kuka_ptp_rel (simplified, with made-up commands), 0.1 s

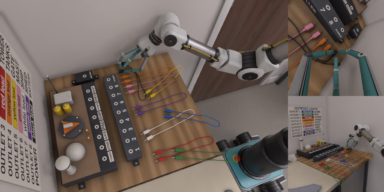R joints 16 15 25 93 18 -75 44, 613 -552 31, 62 -9 -78, 26 -91 32, 20, tips 0 -16 200, 14 8 199, -14 8 199. Torso joints 422. Base. Camera 756 39 802, -20 -47 -86, -95 32 5

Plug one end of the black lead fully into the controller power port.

PTP_REL {A1 0.28, A2 -0.05, A3 -0.23, A4 -0.97, A5 -0.12, A6 0.76, A7 -0.16}
GRIP(20.4)
